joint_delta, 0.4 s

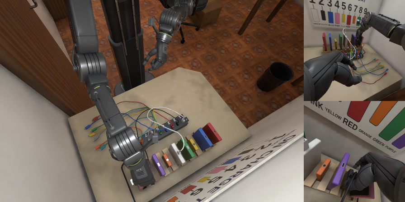R joints 39 21 -8 59 23 -65 15, 653 -330 139, -4 19 -98, 96 -28 -10, 27, tips 16 12 105, 11 68 106, 6 36 62, -8 33 56, -18 33 51. L joints 2 14 -51 128 12 -64 67, 312 -114 204, -19 -72 -66, -98 17 10, 11, tips 13 -23 105, 13 -56 105, 6 -36 62, -9 -34 56, -18 -33 50. Torso joints 935. Base. Camera 671 -340 759, -35 25 -90, 57 82 1

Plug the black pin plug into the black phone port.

R501507506531507467506473t498518498i503477496m500500495r500500496l501500497 L498501499503498500500501t501500500i500500500m500500500r500500500l500500500 B500500500
